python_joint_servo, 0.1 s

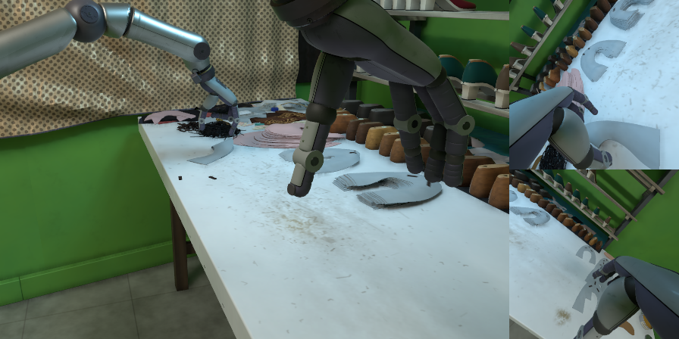R joints 21 19 78 -4 42 -26, 526 -514 296, 0 0 -100, 100 0 0, 106, tips 16 -12 136, 28 115 137, 5 116 138, -18 116 134. L joints 13 57 51 -25 40 -15, 686 461 87, -16 20 -97, -97 12 19, 42, tips 17 -7 137, 26 -95 138, 5 -36 99, -11 -30 88. Camera 294 -839 435, 34 88 -33, 93 -36 0
right.servo_j([0.361, 0.328, 1.358, -0.062, 0.736, -0.450])
right.gripper.move(0.106)
right.move_thumb(0.016, -0.012, 0.136)
right.move_index(0.028, 0.115, 0.137)
right.move_middle(0.005, 0.116, 0.138)
right.move_ring(-0.018, 0.116, 0.134)
left.servo_j([0.235, 1.002, 0.893, -0.432, 0.706, -0.268])
left.gripper.move(0.042)
left.move_thumb(0.017, -0.007, 0.137)
left.move_index(0.026, -0.095, 0.138)
left.move_middle(0.005, -0.036, 0.099)
left.move_ring(-0.011, -0.030, 0.088)

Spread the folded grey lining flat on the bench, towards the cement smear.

right.servo_j([0.398, 0.350, 1.293, -0.027, 0.777, -0.505])
left.servo_j([0.249, 1.128, 0.634, -0.390, 0.826, -0.376])
left.move_ring(-0.011, -0.031, 0.087)
